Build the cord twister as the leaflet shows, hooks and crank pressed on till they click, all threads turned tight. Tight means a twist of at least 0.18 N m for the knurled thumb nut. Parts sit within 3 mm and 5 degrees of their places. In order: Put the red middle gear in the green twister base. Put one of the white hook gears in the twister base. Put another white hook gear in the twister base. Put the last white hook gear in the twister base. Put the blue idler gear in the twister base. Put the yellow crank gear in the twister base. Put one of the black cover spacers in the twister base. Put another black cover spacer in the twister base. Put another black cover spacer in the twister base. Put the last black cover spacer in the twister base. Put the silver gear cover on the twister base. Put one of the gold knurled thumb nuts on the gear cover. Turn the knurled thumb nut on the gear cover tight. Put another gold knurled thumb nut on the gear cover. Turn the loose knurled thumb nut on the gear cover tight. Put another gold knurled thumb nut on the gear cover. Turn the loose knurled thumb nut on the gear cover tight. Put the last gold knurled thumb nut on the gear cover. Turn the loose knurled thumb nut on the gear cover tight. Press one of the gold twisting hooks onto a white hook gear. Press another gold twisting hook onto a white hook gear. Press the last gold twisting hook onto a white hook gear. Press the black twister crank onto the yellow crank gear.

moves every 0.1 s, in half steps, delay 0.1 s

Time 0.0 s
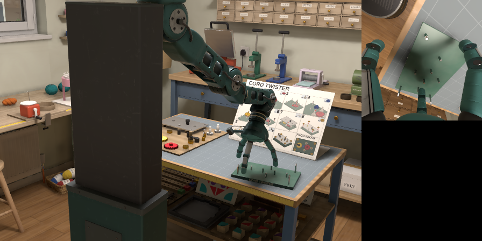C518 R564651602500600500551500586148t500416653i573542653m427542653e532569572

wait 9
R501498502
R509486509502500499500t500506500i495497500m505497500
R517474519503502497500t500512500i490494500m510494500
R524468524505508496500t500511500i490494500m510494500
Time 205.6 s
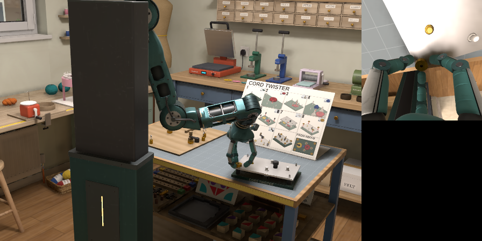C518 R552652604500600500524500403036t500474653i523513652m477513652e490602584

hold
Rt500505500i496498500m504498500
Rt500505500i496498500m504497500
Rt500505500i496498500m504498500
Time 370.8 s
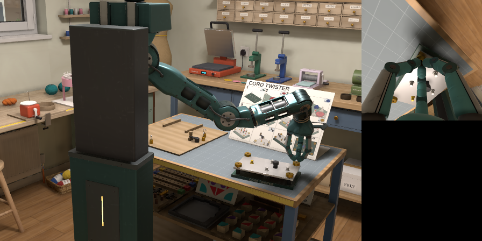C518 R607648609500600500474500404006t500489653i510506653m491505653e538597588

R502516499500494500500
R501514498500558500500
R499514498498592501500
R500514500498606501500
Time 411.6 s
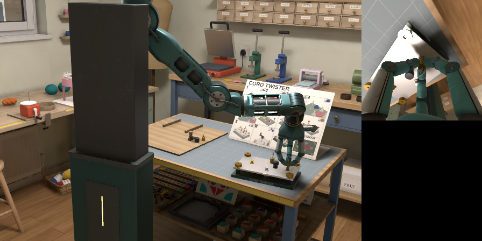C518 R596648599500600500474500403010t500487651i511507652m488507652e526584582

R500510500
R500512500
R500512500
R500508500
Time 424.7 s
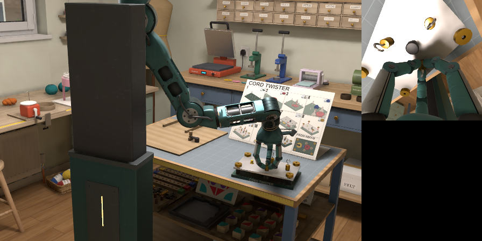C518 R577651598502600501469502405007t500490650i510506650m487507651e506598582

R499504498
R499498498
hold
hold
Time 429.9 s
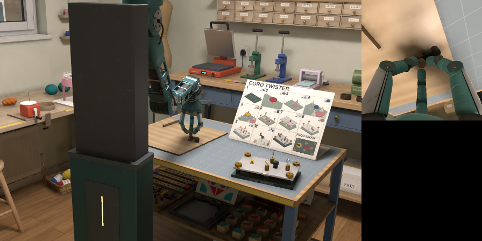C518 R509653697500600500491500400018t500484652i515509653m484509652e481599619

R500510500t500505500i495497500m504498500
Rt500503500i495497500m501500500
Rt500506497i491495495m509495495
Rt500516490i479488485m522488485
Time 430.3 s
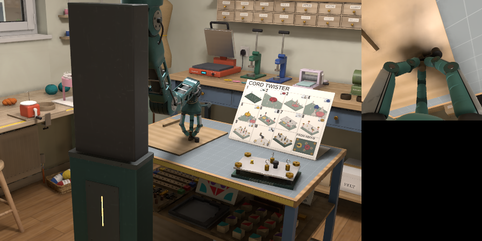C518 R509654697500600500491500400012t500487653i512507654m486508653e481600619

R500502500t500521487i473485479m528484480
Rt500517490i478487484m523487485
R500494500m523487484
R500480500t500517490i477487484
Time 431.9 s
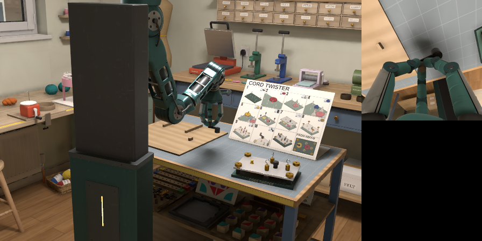C518 R531633661500600501505501400009t500489651i511506652m487507652e488603603

R553500415
R551500415498496499500
R551500415
R551502415498496501500
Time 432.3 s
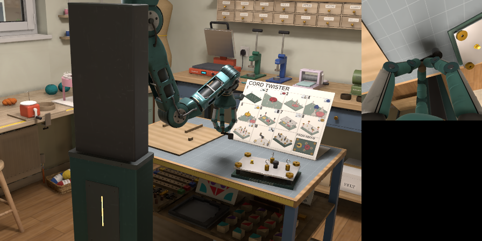C518 R541633644500600501508501400009t500489651i511506652m487507652e490604598

R551504415
R551508415498498501500
R549516420498498501500
R539530436500498500500
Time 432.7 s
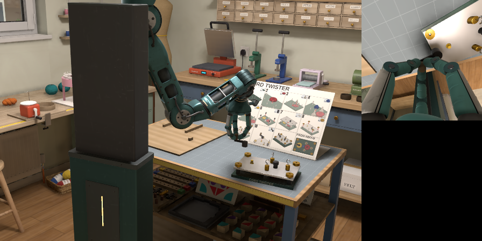C518 R554635624499600500510500401009t500489651i511506652m487507652e497602591

R528536456499498498500
R514534479i470484476m530482476
R504526493
R500514500
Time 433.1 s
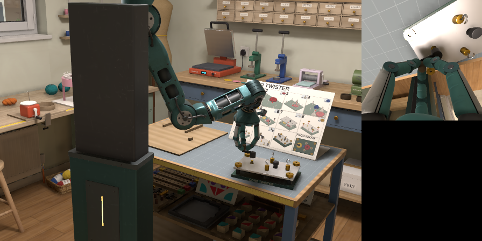C518 R558641618500600501511501401009t500489651i511506652m487507652e498602589

hold
Ri470484475m530482476
Ri470484475m530482476
R498500501i470484476m530482476
R498504501498498501500i470484476m530482476
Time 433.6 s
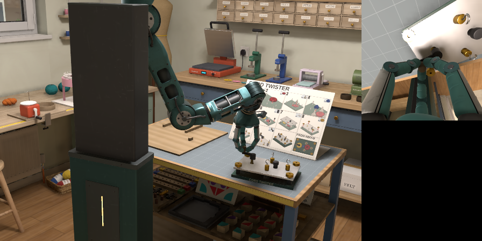C518 R558642618500600500511500401009t500489651i511506652m487507652e497602589

R498506501496496501500i470484476m530482476
R498508501i470484476m530482476
R498510501i470484476m530482476
R500512500i470485476m530482476
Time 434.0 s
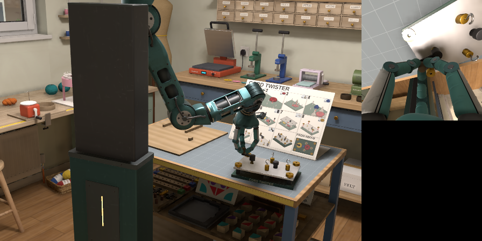C518 R558644618500600499513499401009t500489651i511506652m487507652e497602589

R500512500i470485476m530482476
R500508500i470485476m530482476
R500504500i470485476m530482476
Rt499523486i470485476m530482476
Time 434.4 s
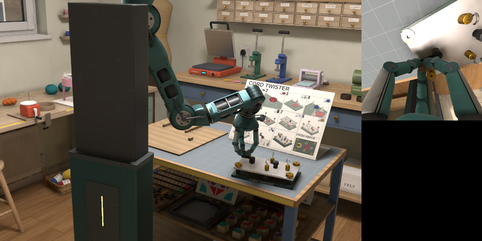C518 R558646618500600499513499401009t500489651i511506652m487507652e497603589

Rt499523486i470485476m530482476
Rt499523486i470485476m530482476
Rt500512494i483492490m517490490
Rt500500499i499500500m501500500
Rt500499500i501500500m499500500
Rt500499500i501501500m499501500
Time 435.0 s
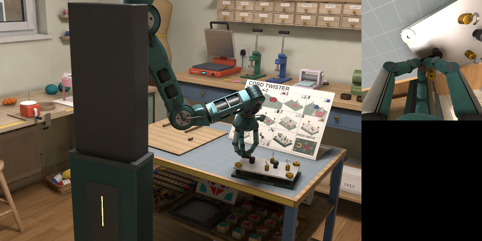C518 R558646618500600499513499401012t500487652i512507652m486508652e497603589

Rt500499499i501501499m499501499
Rt500498499i502501499m498501499
R500500500t500495500i505503500m496502500
Rt500494501
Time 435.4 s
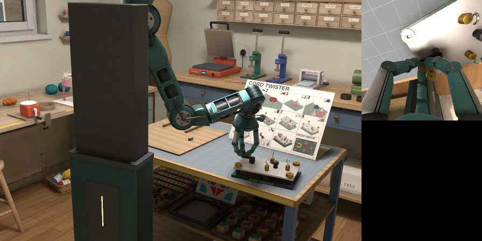C518 R558646618500600498513499401016t500485651i513508652m484509652e497603589

Rt500496501m499501501
hold
R500492500
R500480500502500499500
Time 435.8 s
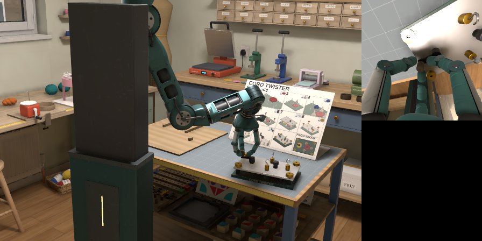C518 R558646618500600498513499401024t500480652i518510652m482510653e497603589

R500472500504500499500
R500468500
R500476500
R500488500
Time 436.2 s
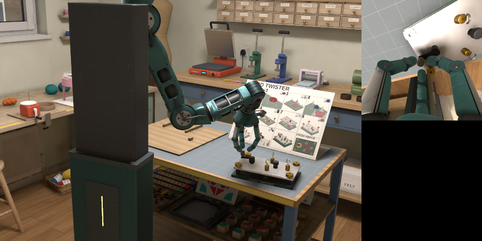C518 R558640618500600500513500401024t500480652i518510652m482510653e498602589

R500498500
hold
hold
R507500496500504500500t500504500i496498500m505497500
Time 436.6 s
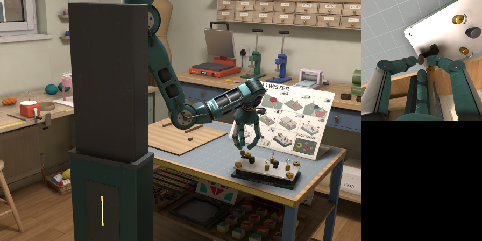C518 R558639618500600500513500401024t500480652i518510652m482510653e498602589

R514500491500510500500
R523500487500516500500t500504500i496498500m505497500
R531500484500520500500t500504500i496498500m505497499
R529504485500518500500t500504500i496498500m505497499
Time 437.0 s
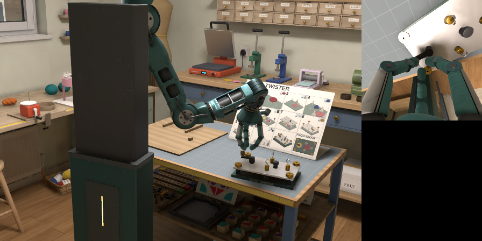C518 R562639616500600500504500400015t500484652i514508652m487507653e500602588

R524510489500514500500t500504500i496498500m503498500
R513526494500508500500t500501499i498499499m502499499
R504536499t500505497i492496496m507496496
R498528501t500501500i498499499m501499499
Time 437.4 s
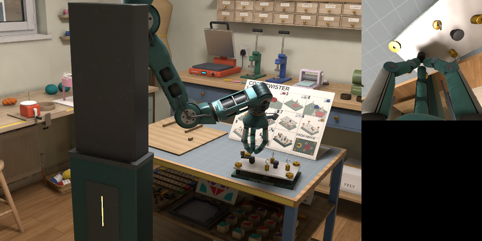C518 R566644614499600500495500400004t500489651i509505651m492505651e502601587

R498514501t500505499i494496497m506497497
R500514500t500508497i490494494m510494494
R500520500t500510494i487492491m514492491
R500526500t500498502i502501502m497502502
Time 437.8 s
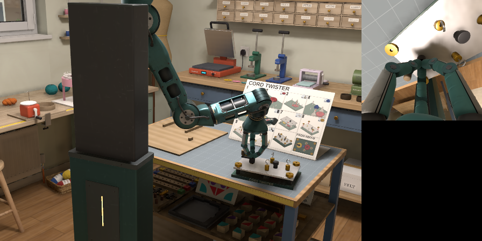C518 R566647614500600500495500400000t500492650i507504650m494503650e501601587

R498536499t500501500i498499499m502499499
R498538499t500505498i492496496m508496496
R499542498t500509496i488493493m512493493
Ri488493493
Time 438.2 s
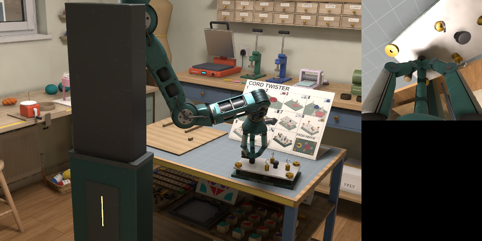C518 R566648614502600502495502400000t500493649i506504650m494504650e501601587

R499538498
R499520498m512493493
R499504498
R499500498
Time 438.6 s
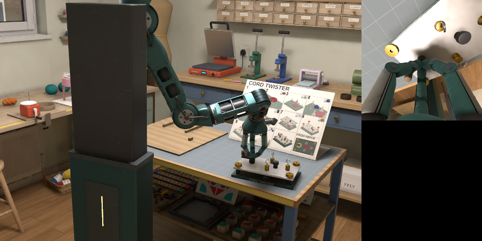C518 R566647614500600501495501400000t500493650i506504650m494503650e501601587

hold
hold
R498486499t500508496
R500468500t500497499i499499497m502499497
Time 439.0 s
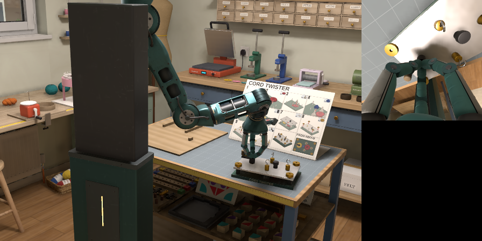C518 R565646613500600500495500400000t500493651i506504650m494503650e501601587

R502448501t500477502i518510502m482511502
R499432504t500469502i531518502m468518502
R492420515500496500500t500467502i531518503m469518503
R486418529500492500500
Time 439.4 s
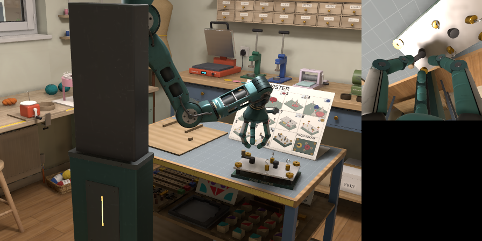C518 R566634614500600500496500400044t500468653i526515652m474515652e503600588

R478440551498486501500i509505500
R472466567498480501500
R470486568501480502500
R474496560501482502500
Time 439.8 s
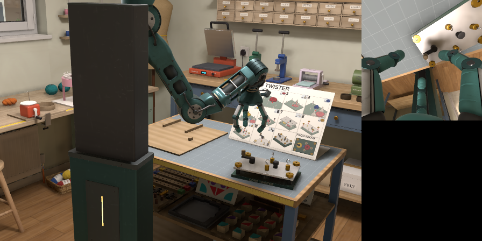C518 R559623628500600500509500400074t500454653i539523652m461522652e506598594

R482500543500486500500
R487500527502492499500
hold
R499500502
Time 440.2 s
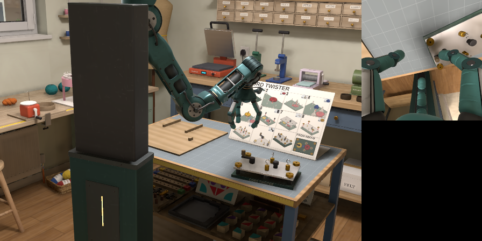C518 R556623634500600500516500401075t500454653i539523652m461523652e505598597

hold
hold
hold
hold
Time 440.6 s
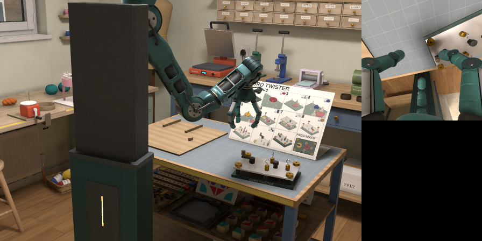C518 R556623634500600500516500401075t500454653i539523652m461523652e505598597

hold
hold
hold
hold
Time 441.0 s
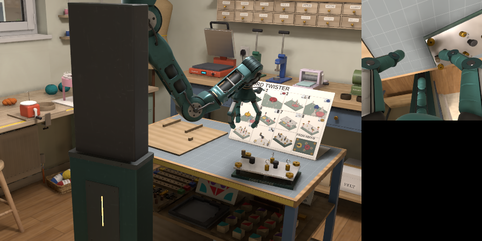C518 R556623634500600500516500401075t500454653i539523652m461523652e505598597

done
